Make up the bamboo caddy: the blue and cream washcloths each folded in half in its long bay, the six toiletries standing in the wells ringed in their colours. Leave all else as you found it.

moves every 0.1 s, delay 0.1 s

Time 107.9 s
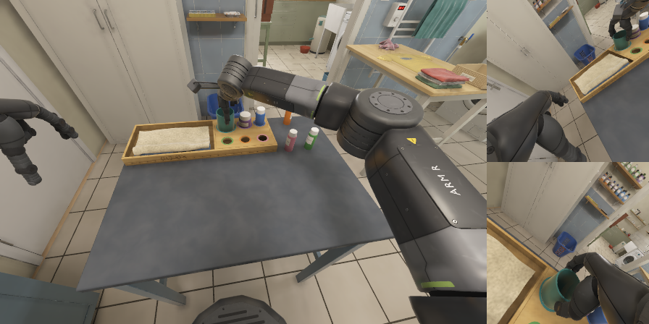C548 R484589389498599512478488597057t515509624i525581625m507582625r490543556l478542551e557543314 L410561309500600500516500401096t515512623i523395624m506394626r490460566l479461560e366553237 E491537

hold
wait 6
Rt501509500i499495500m500496500
Rt499500500i500499500m500499500
Rt500499500i500501500m500501500
Rt500499500i500502500m500502500
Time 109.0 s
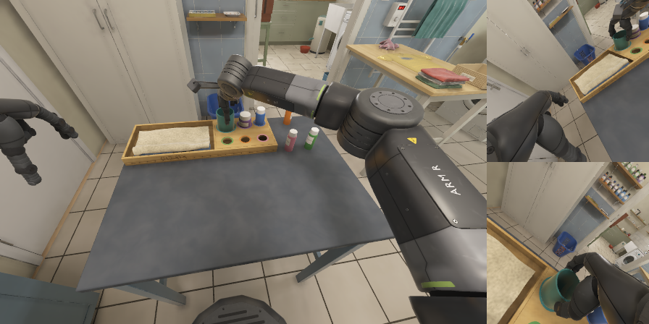C548 R484589389498599512478488597059t515508624i524582625m507582625r490543556l478542551e557543314 L410561309500600500516500401096t515512623i523395624m506394626r490460566l479461560e366553237 E491537

Rt500499500i500502500m500502500
Rt500498500i500503500m500503500
Rt500493500i500508500m500508500r500498504l501498502
Ri499508500m500508500l501498503
Rt500496500r500498507l501498505
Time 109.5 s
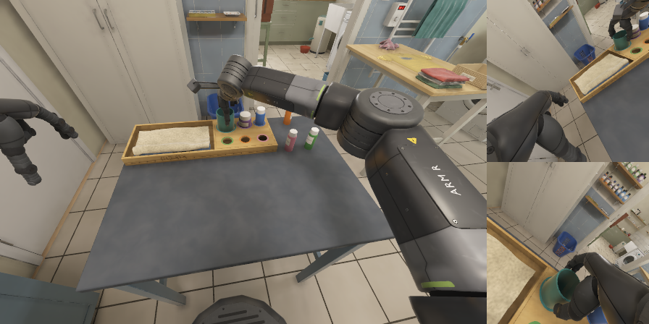C548 R484589389498599511478488597068t515505624i525587625m507587625r490542557l478541552e557543314 L410561309500600500516500401096t515512623i523395624m506394626r490460566l479461560e366553237 E491537

Rl500499504
R501495499r500500504
R501490499r500500502l500500502
R504482498499501500500r500500502
R508476497498502500500r500500502l500500502
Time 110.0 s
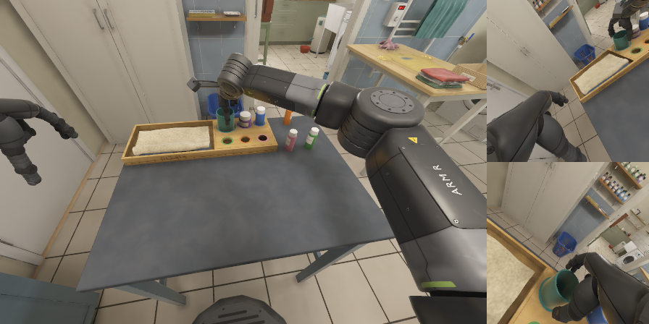C548 R484587389498599512478488597077t515501624i524592625m507593625r490540564l478539557e557542314 L410561309500600500516500401096t515512623i523395624m506394626r490460566l479461560e366553237 E491537

R517474494498503500500t500506500i500494500m500494500
R528477490498503500500t500512500i500488500m500489500
R539484487498504500500t500512500i500487500m500488500
R548492485497504500500t500512500i500489500m500488500
R552498483497503500500t500504500i500495500m500495500
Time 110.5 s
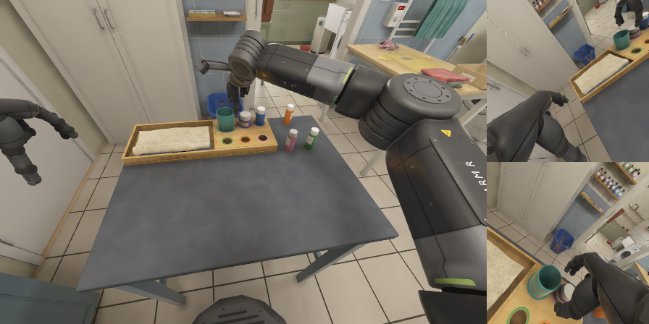C548 R492577386498600509482491598060t515509624i524584625m507585625r490540566l478539559e566537312 L410561309500600500516500401096t515512623i523395624m506394626r490460566l479461560e366553237 E491537

R554500481497503500500t500503500i500497500m500496500
R554501481497503500500t500503500
R554501481497504499500i500498500m500497500l501500500
R553504482497504499500t500501500i500499500m500499500
R550506483497503500500t500504500i500498500m500498500
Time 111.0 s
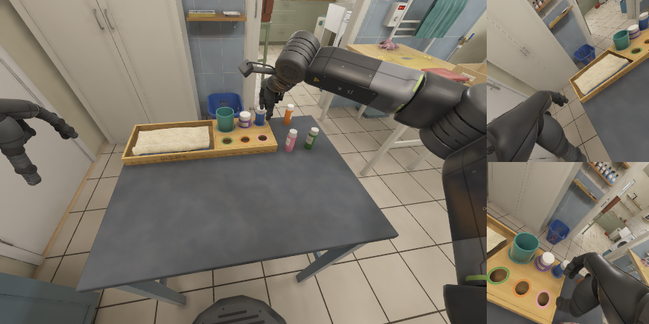C548 R519577377499600505488495599043t515517624i524576625m507575625r490540566l478539559e590537305 L410561309500600500516500401096t515512623i523395624m506394626r490460566l479461560e366553237 E491537

R546509485497503500500t500501500i500501500m500501500
R537510487497502500500i500501500
R525511491t500499500i500501500
R514509495499501499500t500499500
R506506497
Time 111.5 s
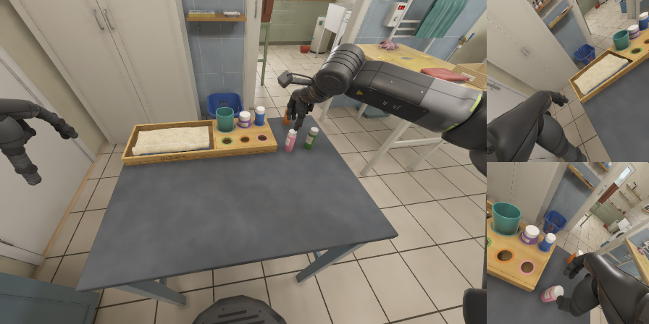C548 R541581370499600500493500600041t515519624i524575625m507575625r490541566l479539559e606541295 L410561309500600500516500401096t515512623i523395624m506394626r490460566l479461560e366553237 E491537

hold
hold
hold
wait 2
R499499500
hold
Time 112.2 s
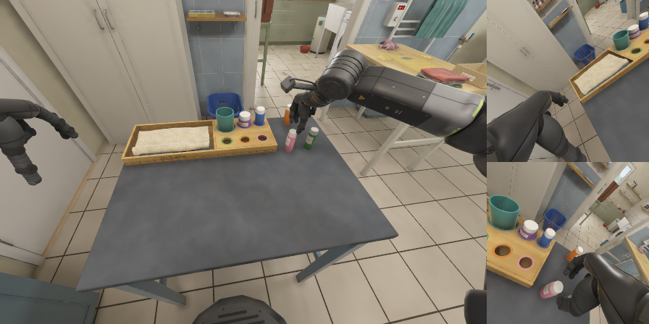C548 R543584369500600500494500600042t515519624i524575625m507575625r490541566l479539559e607541295 L410561309500600500516500401096t515512623i523395624m506394626r490460566l479461560e366553237 E491537

hold
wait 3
R500502498
R499506497
R499512497
R499515497
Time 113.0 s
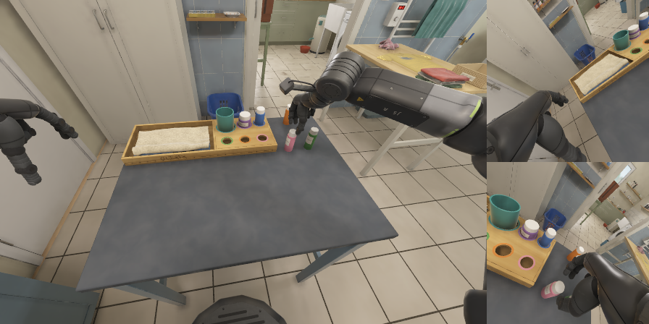C548 R543585369500600500494500600042t515519624i524575625m507575625r490540566l479539559e607542295 L410561309500600500516500401096t515512623i523395624m506394626r490460566l479461560e366553237 E491537

R499515498
R500511499
hold
R500501499
hold
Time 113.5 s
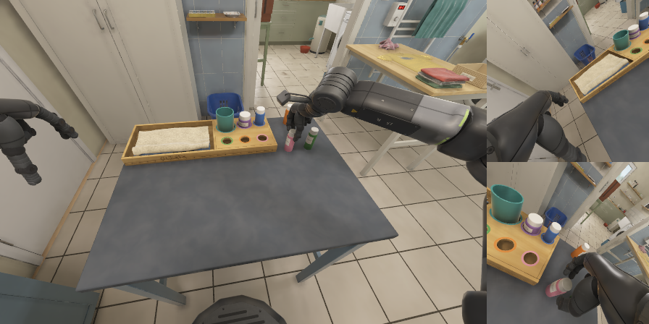C548 R542591368500600500494500600042t515519624i524575625m507575625r490540566l479539559e607544295 L410561309500600500516500401096t515512623i523395624m506394626r490460566l479461560e366553237 E491537

Rt500505500i500495500m500495500
hold
R501499499t500505500i500495500m500495500
Rt500504500i500495500m500495500
Rt500504500i500495500m500495500
Rt500504500i500495500m500495500
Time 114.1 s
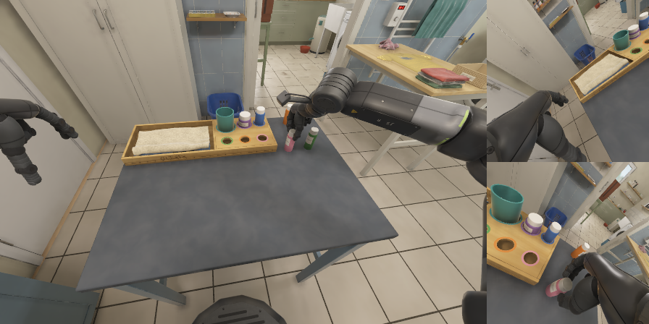C548 R542591368500600500494500600030t515524624i524569625m507569625r490540566l479539559e607544295 L410561309500600500516500401096t515512623i523395624m506394626r490460566l479461560e366553237 E491537

Rt500504500i500495500m500495500
Rt500504500i500495500m500495500
Rt500499500i500500499m500495500
Rt500505499i500498499m500498499
Rt501513497i499495499m499496498r500500498l500500498
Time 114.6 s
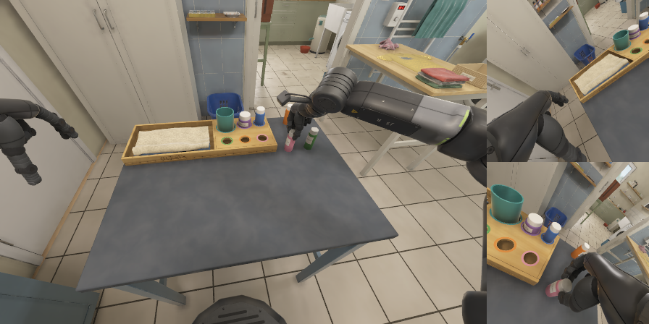C548 R542591368500600500494500600021t515527625i524564626m507563626r490540566l479539559e607544295 L410561309500600500516500401096t515512623i523395624m506394626r490460566l479461560e366553237 E491537

Rt501515496i499494499r500500497
Rt501513496m500494497l501500497
Rt501513497i499492498m500493497r500500497
Rm500492497r500500497l501501498
R500499499l500500498
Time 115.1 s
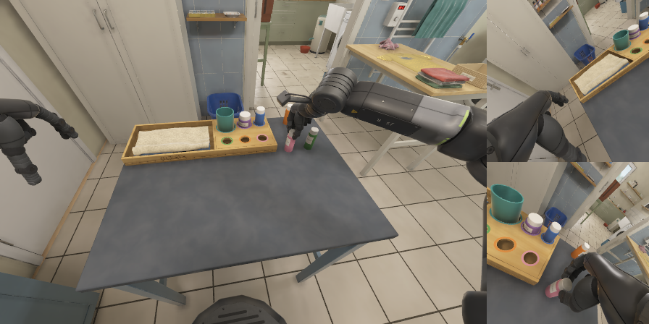C548 R542591368500600500494500600019t515529624i524563626m506563626r491540563l479539556e607544295 L410561309500600500516500401096t515512623i523395624m506394626r490460566l479461560e366553237 E491537

Rt501514496r499500497l500500498
Rl500500498
Rt502515496i498492498r500501497l500501498
R500495499
R500490499500499501500i499491497r500501498l500501499
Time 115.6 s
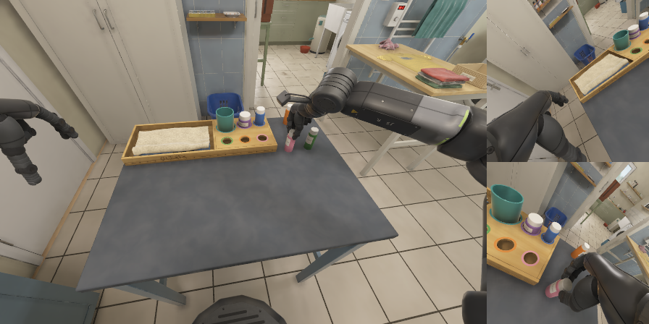C548 R542591368500600500494500600019t515529625i524563626m506563626r490541558l479540552e607544295 L410561309500600500516500401096t515512623i523395624m506394626r490460566l479461560e366553237 E491537

R498480500500498501500t502515495i499491497m500492496r499501498l500501499
R494472501500497500500t502516495e495486502
R484468503500496500500m499491496r500501499l500501499
R474472505500495500500t502517495i498491497r500501499
R465482508500495500500
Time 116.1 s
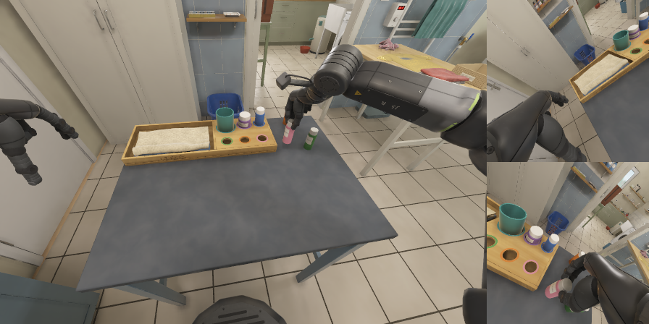C547 R538580370499600500489500599019t515529624i524563626m506563625r490542556l478542551e605540296 L410561309500600500516500401096t515512623i523395624m506394626r490460566l479461560e366553237 E491537

R459492509500496500500
R461500508500497500500t502518495r500501500
R469505506501497500500
R482506504
R492506501
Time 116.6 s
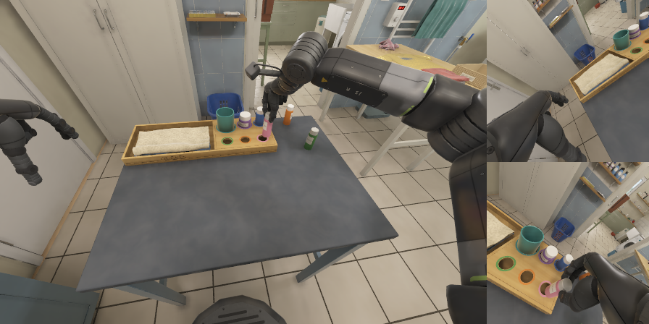C548 R520579373500600500482500598018t515529624i524563626m506563625r490543556l478542551e591537304 L410561309500600500516500401096t515512623i523395624m506394626r490460566l479461560e366553237 E491537

R498503500
R500501499
hold
hold
R501499499
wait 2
R502499499
Rt501517495i498490497
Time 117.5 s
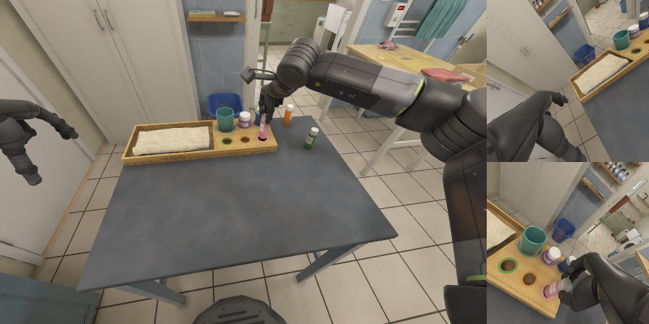C548 R519580374500600500482500598018t515529624i524563626m505563625r490543556l478542551e589538305 L410561309500600500516500401096t515512623i523395624m506394626r490460566l479461560e366553237 E491537

hold
hold
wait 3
R500499499
R500501500
R499503501
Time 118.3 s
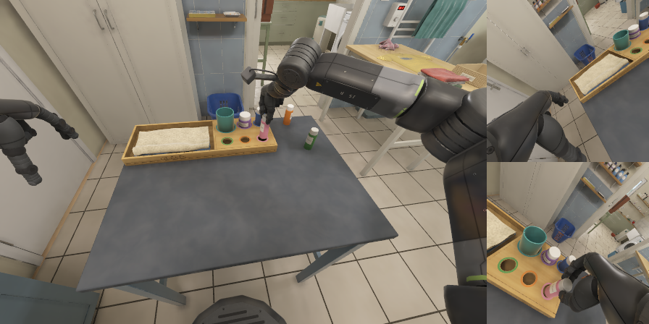C548 R519581374500600500482500598018t514529624i523563626m505563625r490543556l478542551e590538305 L410561309500600500516500401096t515512623i523395624m506394626r490460566l479461560e366553237 E491537

R499504501
R500504500
R501504499
R501504499
R501505499
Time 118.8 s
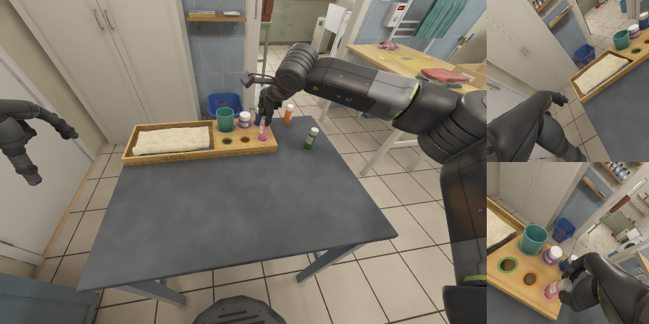C548 R518583374500600500482500598018t514529624i523563626m505563625r490543556l478542551e589540306 L410561309500600500516500401096t515512623i523395624m506394626r490460566l479461560e366553237 E491537

R500505499
R500505499i499489496
R500505499
R501505499
R501505499
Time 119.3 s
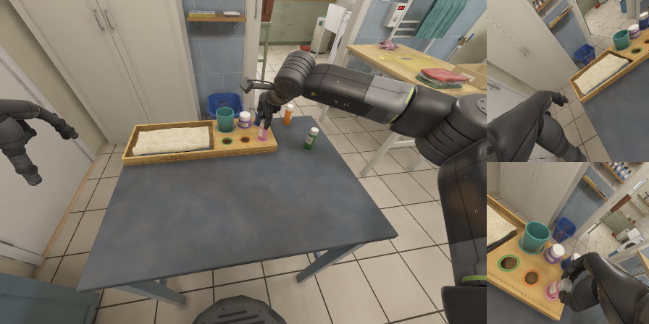C548 R518587374500600500482500598018t514529624i524562625m505563625r490543556l478542551e589541306 L410561309500600500516500401096t515512623i523395624m506394626r490460566l479461560e366553237 E491537

R501504499
R501505499
R501505500
R501504499
R501503499
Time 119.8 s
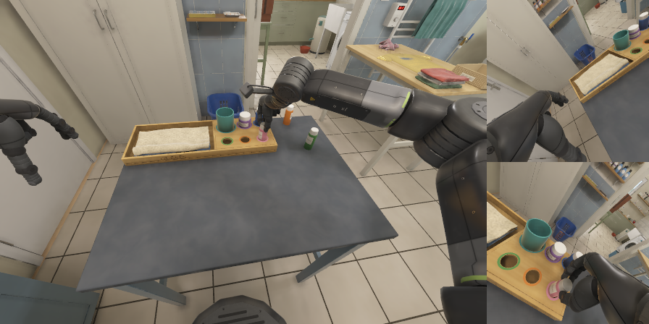C548 R518589375500600500482500598018t514529624i524562625m505562625r490543556l478542551e589542306 L410561309500600500516500401096t515512623i523395624m506394626r490460566l479461560e366553237 E491537

R501499499
hold
hold
hold
hold
hold
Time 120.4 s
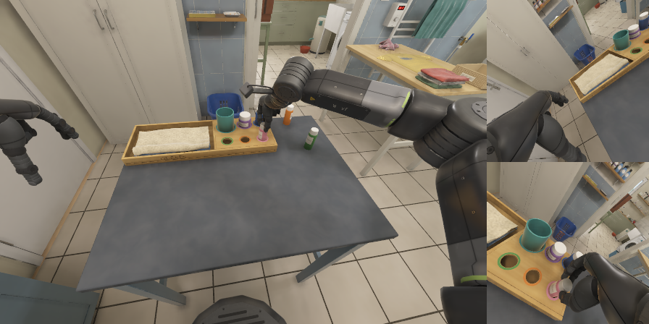C548 R518589374500600500482500598018t514529624i524562625m505562625r490543556l478542551e589542306 L410561309500600500516500401096t515512623i523395624m506394626r490460566l479461560e366553237 E491537

hold
hold
Rt503517495i497489496m501492497
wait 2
Rt502509498i499494498m500496498
Rt500501500i501500500m499500500
Rt500499500i501501500m499501500
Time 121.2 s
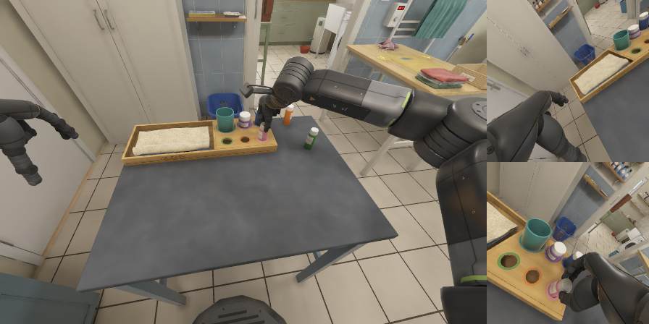C548 R518589374500600500482500598019t514529624i523562625m507563626r490543556l478542551e589542306 L410561309500600500516500401096t515512623i523395624m506394626r490460566l479461560e366553237 E491537

Rt500499500i500501500m500502500
Rt500498500i500502500m500503500
Rt500498500i500503500m500503500
Rt500492500i500508500m500509500r500498503l500499503
Rt501494500i500508500r500497504
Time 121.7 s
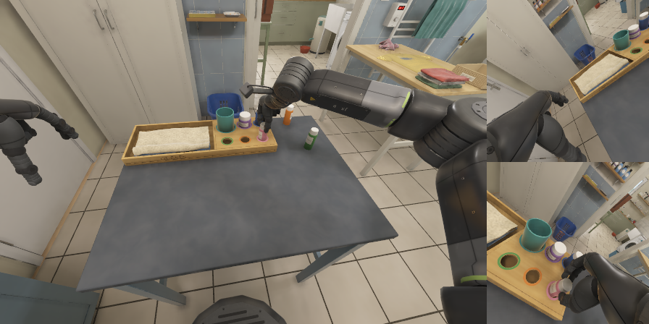C548 R518589374500600500482500598025t514526625i524566625m506566626r490543556l478542551e589542306 L410561309500600500516500401096t515512623i523395624m506394626r490460566l479461560e366553237 E491537

Rr500498507l501498506
Rl500499503
Rr500499503l500500503
Rr500500502l500500502
R501496499r500500502
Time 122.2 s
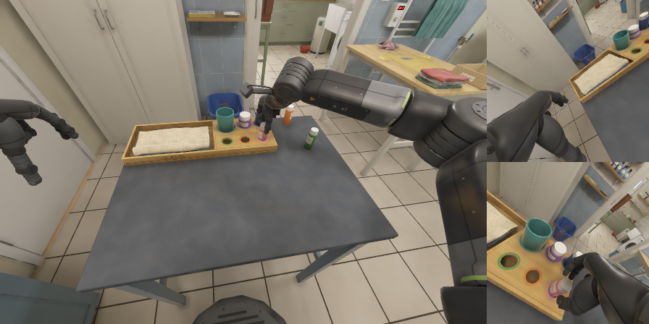C548 R518589374500600500482500598039t515520625i524574625m506574626r490540564l478540557e589542306 L410561309500600500516500401096t515512623i523395624m506394626r490460566l479461560e366553237 E491537

R501491499500501500500r500500502
R502483501500503500500l501500501
R504477504500505500500
R510474511500506500500t500499500i499501500m500501500
R517478519500508500500l500499501
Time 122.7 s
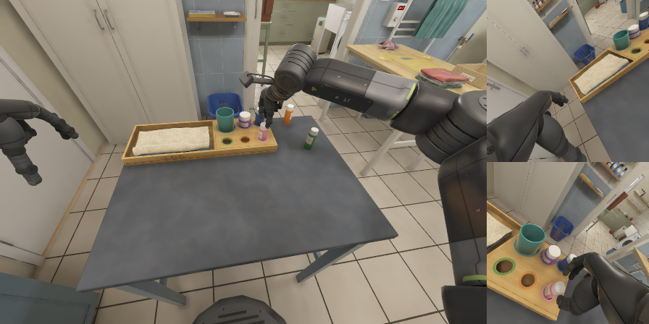C548 R519582376500600500487500599039t515520625i524574625m506574626r490540566l479540559e589540306 L410561309500600500516500401096t515512623i523395624m506394626r490460566l479461560e366553237 E491537

R524485527500509500500i500501500
R529493533500509500500t500499500
R533497538500509500500
R534500539500509500500
R533502538501508500500
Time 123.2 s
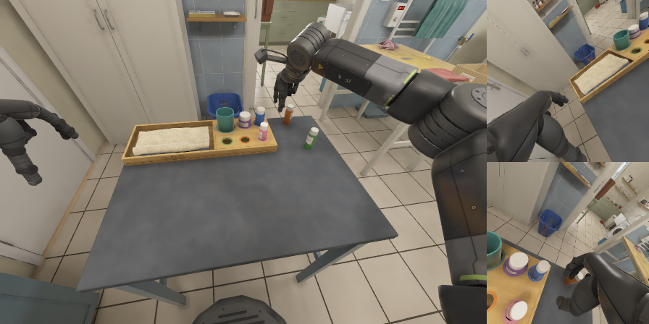C548 R532577392499600499502501600041t515519625i524575625m506575626r490540566l479539560e585538307 L410561309500600500516500401096t515512623i523395624m506394626r490460566l479461560e366553237 E491537

R533505537501508499500
R529508532501508499500
R523511526501506500500
R515511517501504500500
R508509509
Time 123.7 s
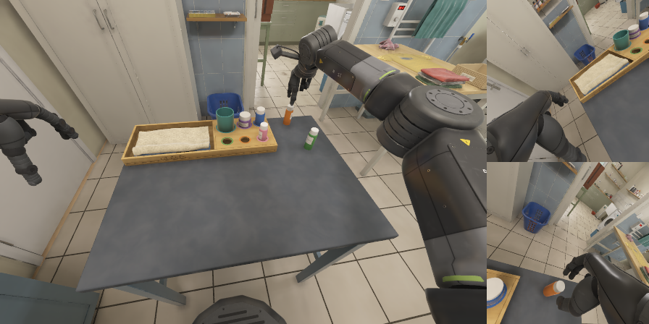C548 R546581409499600499515501599041t515519625i524575625m506575626r490540566l479539560e574541311 L410561309500600500516500401096t515512623i523395624m506394626r490460566l479461560e366553237 E491537

R504506503501501499500
hold
hold
hold
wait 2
R500502497
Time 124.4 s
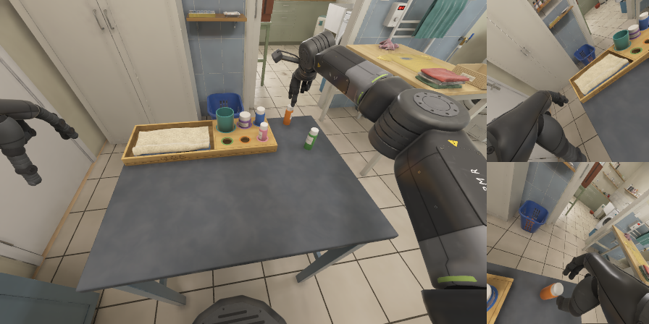C548 R548584410500600500516500599041t515519625i524575625m506575626r490540566l479539560e571542312 L410561309500600500516500401096t515512623i523395624m506394626r490460566l479461560e366553236 E491537

R499506495
R499511495
R499515496
R499515498
R500511499
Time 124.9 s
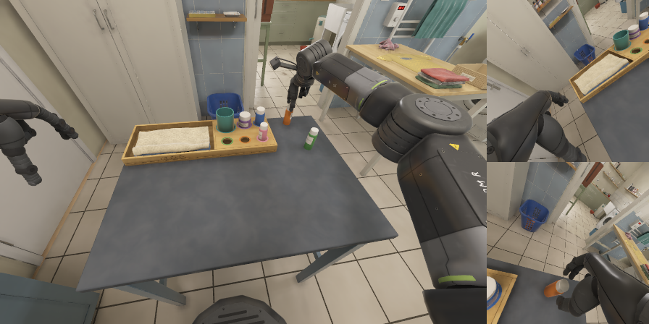C548 R547589409500600500516500599041t515519625i524575625m506575626r490540566l479539560e574544312 L410561309500600500516500401096t515512623i523395624m506394626r490460566l479461560e366553237 E491537

R501505499
hold
hold
Rt500504500i500497500m500496500
Rt500506500i500495500m500494500
R500499499i500495500m500494500
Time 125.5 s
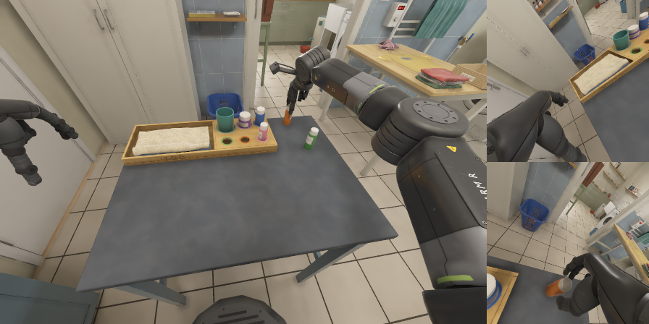C548 R547591409500600500516500599040t515519625i524574625m506574626r490540566l479539560e574546312 L410561309500600500516500401096t515512623i523395624m506394626r490460566l479461560e366553237 E491537

Rt500505500i500495500m500494500
Rt500505500i500495500m500494500
Rt500505500i500495500m500494500
Rt500505500i500495500m500494500
Rt500500499i500495500m500499500
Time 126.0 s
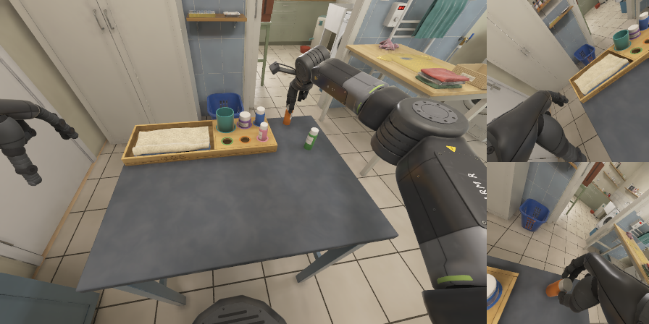C548 R547591409500600500516500599022t515528625i524566625m506564626r490540566l479539560e574546312 L410561309500600500516500401096t515512623i523395624m506394626r490460566l479461560e366553237 E491537

Rm500500499
Rt501509498i499497499m500495498l500500499
Rt501516496i499496498m500492497r500500497l501500497
Rt501513497i499497498m500494498
Rt501513497i499495498m500493497r500500497l501501497
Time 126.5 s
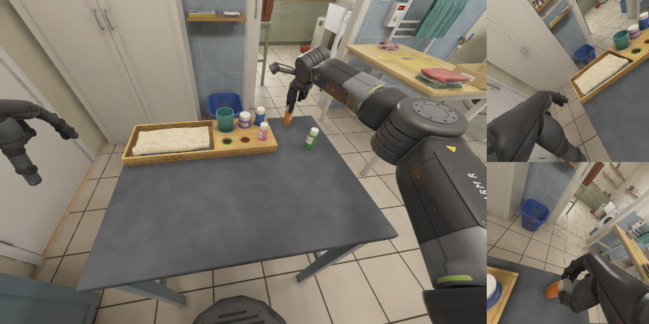C548 R547591409500600500516500599020t515528624i524563626m506563626r490540566l479539559e574546312 L410561309500600500516500401096t515512623i523395624m506394626r490460566l479461560e366553236 E491537

Rm500492497r500500497l501501497
Rr500500497
Rr500500497l500500498
Rr500500497l500500498
hold
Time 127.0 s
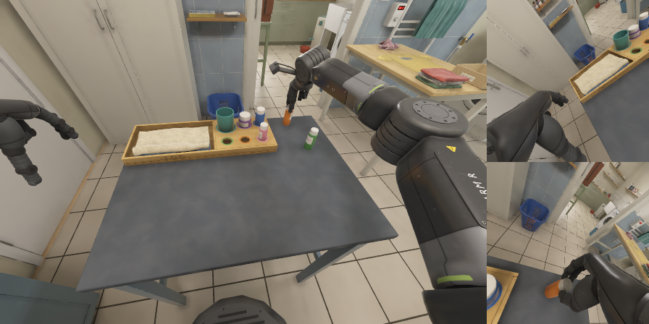C548 R547591409500600500516500599019t515529624i524563625m506563626r490540560l479540554e574546312 L410561309500600500516500401096t515512623i523395624m506394626r490460566l479461560e366553237 E491537

Rr500501498l500501498
R500498498
R500493498
R499486497500498500500m499491496r499501499l500501499
R494476493500496501500
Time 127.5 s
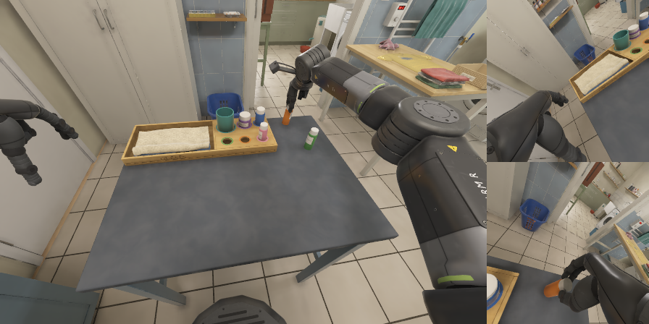C548 R547590409500600500516500599019t515529624i524563625m506563626r491541557l479541552e574545311 L410561309500600500516500401096t515512623i523395624m506394626r490460566l479461560e366553236 E491537

R488467488500495501500
R482459483500493500500r500502499
R476455478500492500500
R472457474500492500500
R469461472500492500500t501513496
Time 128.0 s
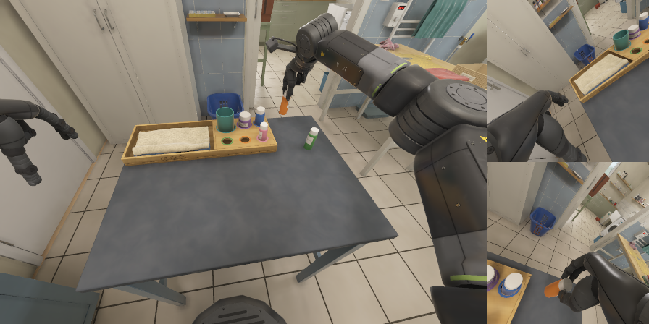C548 R538572401500600500505500600019t515529624i524563625m506563626r490543556l478542551e577538310 L410561309500600500516500401096t515512623i523395624m506394626r490460566l479461560e366553236 E491537

R466469470500491500500t501515496i499493498m500490496
R463478468500491501500t501517495i499492498m500489495
R460488465500491501500
R458496463499492500500
R460504464499492500500
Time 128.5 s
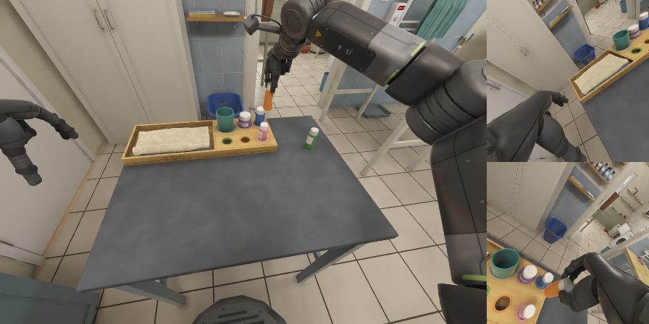C548 R519561385500600500490499599018t515530624i524563625m506563626r490543556l478542551e579531308 L410561309500600500516500401096t515512623i523395624m506394626r490460566l479461560e366553237 E491537

R464511468500492500500
R472523475500492501500
R479532481499492501500
R489536489499494501500
R495532494500495500500
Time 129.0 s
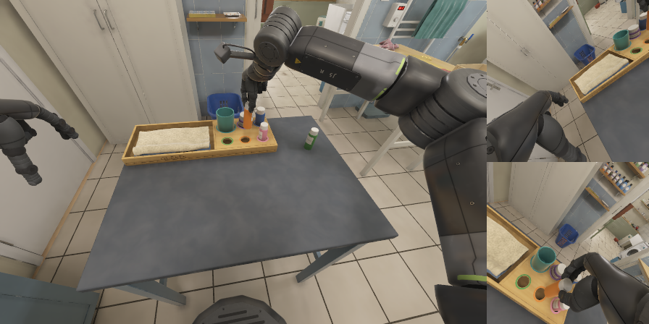C548 R504572372500600500476500597018t515530624i524563625m506563626r490543556l478542551e578534309 L410561309500600500516500401096t515512623i523395624m506394626r490460566l479461560e366553237 E491537

R498522497
R500512498
R501504498
hold
hold
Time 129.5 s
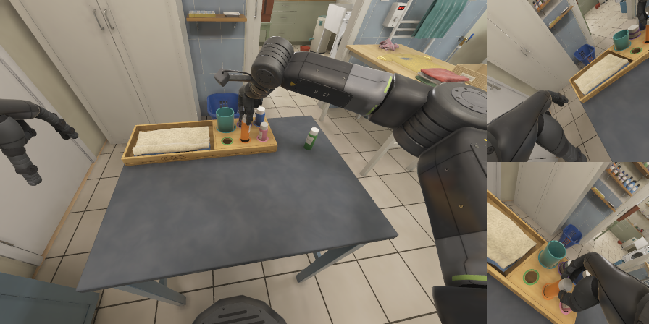C548 R503580371500600500473500596018t515530624i524563625m506563626r490543556l478542551e580539309 L410561309500600500516500401096t515512623i523395624m506394626r490460566l479461560e366553237 E491537

R501499500
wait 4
R501499499
R501501500
R502503502
R502504502
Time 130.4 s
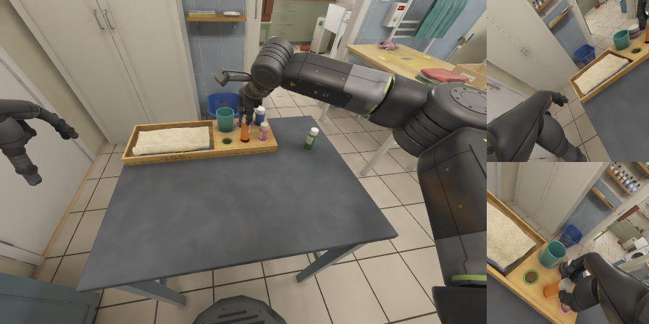C548 R503581371500600500473500596018t515530624i524563625m506563626r490543556l478542551e579539309 L410561309500600500516500401096t515512623i523395624m506394626r490460566l479461560e366553237 E491537

R502504501
R501504500
R501505499
R501505499m500488494
R501505499
